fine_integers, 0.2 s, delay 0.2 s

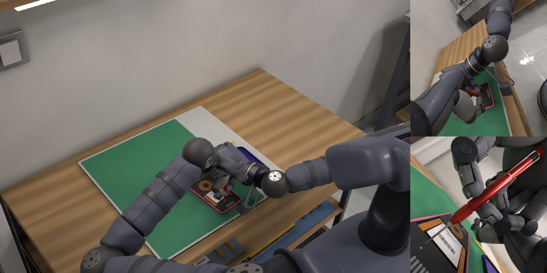R 608 68 836, 73 24 -64, 46 51 73, 0, tips 35 65 102, 20 42 63, 5 40 64, -10 38 59, -22 37 55. L 468 75 858, -6 3 -100, -55 84 6, 0, tips 17 -34 107, 19 -54 108, 7 -44 66, -10 -42 59, -22 -41 54. Base. Camera -283 470 1796, 69 -31 -66, -39 -92 2
60842,6814,83598,10444,21538,7865,0,3463,6506,10216,2009,4227,6327,540,4032,6428,-968,3796,5879,-2198,3734,5453,46820,7537,85792,8837,-29609,-739,7,1732,-3383,10679,1905,-5408,10840,657,-4372,6626,-997,-4196,5909,-2167,-4064,5383,0,0,0

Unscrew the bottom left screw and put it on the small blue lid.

60829,6813,83603,10442,21537,7864,0,3454,6522,10219,2024,4182,6397,537,3997,6424,-971,3801,5872,-2169,3741,5470,46799,7679,85823,16583,-26019,-495,0,1732,-3683,10479,2005,-4858,10540,657,-4472,6476,-997,-4245,5759,-2167,-4064,5283,0,0,0
